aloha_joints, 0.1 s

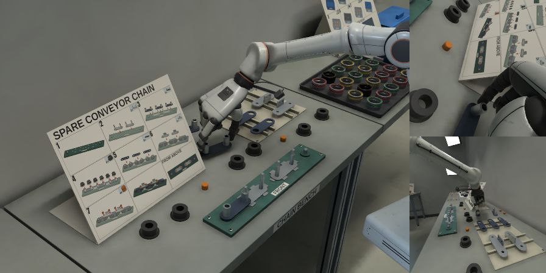R joints -27 28 86 27 57 -109, 606 407 42, 18 1 -98, -7 100 0, 62, tips 22 9 177, 21 124 178, 9 62 91, -14 58 81, -30 58 74. Torso joints 414. Base. Camera -556 1233 968, 70 -47 -54, -54 -84 3
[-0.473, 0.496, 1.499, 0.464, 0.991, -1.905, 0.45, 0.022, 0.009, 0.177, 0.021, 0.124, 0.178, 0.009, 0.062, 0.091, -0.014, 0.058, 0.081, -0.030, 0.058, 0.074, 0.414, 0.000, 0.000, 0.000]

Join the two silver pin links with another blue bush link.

[-0.478, 0.436, 1.506, 0.418, 1.055, -1.897, 0.35, 0.022, 0.031, 0.176, 0.022, 0.103, 0.177, 0.009, 0.064, 0.090, -0.014, 0.059, 0.080, -0.030, 0.059, 0.072, 0.414, 0.000, 0.000, 0.000]
